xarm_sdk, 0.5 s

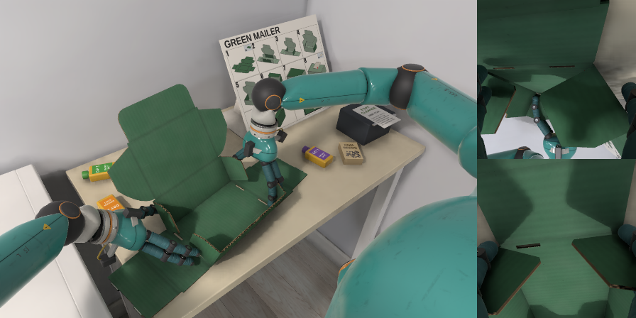R 517 -120 27, -2 14 -99, -99 -11 0, 120, tips 0 -69 145, 12 68 146, -12 68 146. L 508 110 32, -3 -77 -64, 100 -4 0, 126, tips 0 76 145, 12 -75 146, -12 -75 146. Base. Camera 62 297 617, 60 -49 -64, -62 -78 2
right.set_servo_cartesian([517.1, -119.8, 27.1, 179.8, 8.2, -84.0])
right.set_gripper_position(812)
right.move_thumb(0.0, -69.1, 145.3)
right.move_index(11.5, 68.3, 146.4)
right.move_middle(-11.5, 68.5, 146.4)
left.set_servo_cartesian([507.8, 110.0, 32.3, -179.9, 50.2, 87.6])
left.set_gripper_position(850)
left.move_thumb(0.0, 75.8, 144.9)
left.move_index(11.5, -75.2, 146.1)
left.move_middle(-11.5, -75.0, 146.0)
base.move(0.0, 0.0, 0.0)

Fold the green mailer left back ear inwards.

right.set_servo_cartesian([508.8, -155.3, 49.9, 177.2, 8.3, -103.9])
right.set_gripper_position(560)
right.move_thumb(0.0, -53.3, 145.4)
right.move_index(11.5, 45.4, 146.5)
right.move_middle(-11.5, 44.9, 146.5)
left.set_servo_cartesian([507.8, 110.0, 32.2, -179.9, 50.2, 87.6])
left.move_thumb(0.0, 75.6, 145.0)
left.move_index(11.5, -75.4, 145.5)
left.move_middle(-11.5, -74.7, 146.5)
base.move(-0.1, 0.0, 0.0)
